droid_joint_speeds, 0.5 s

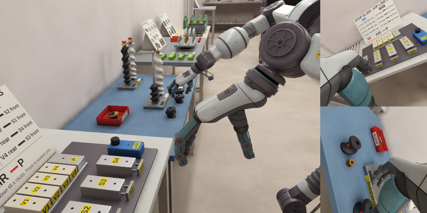R joints 102 99 -103 112 30 -29 25, 557 -673 83, 16 -48 -86, 95 32 0, 70, tips 21 13 153, 34 103 154, 9 104 154. L joints 77 87 -40 139 66 -75 54, 542 345 329, 0 0 -100, -100 0 0, 119, tips 22 14 152, 30 -130 154, 6 -130 154. Torso joints 421. Base. Camera 650 850 664, 2 -92 -40, -100 0 -4

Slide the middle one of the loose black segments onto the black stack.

[-0.02, -0.01, -0.01, -0.04, 0.00, 0.03, 0.00, 0.41, 0.000, 0.000, 0.000, 0.000, 0.000, 0.000, 0.000, 0.000, 0.000, 0.00, 0.00, 0.00, 0.00, 0.00, 0.00, 0.00, 0.00, 0.000, 0.000, 0.000, 0.000, 0.000, 0.000, 0.000, 0.000, 0.000, 0.000, 0.000, 0.000, 0.000]
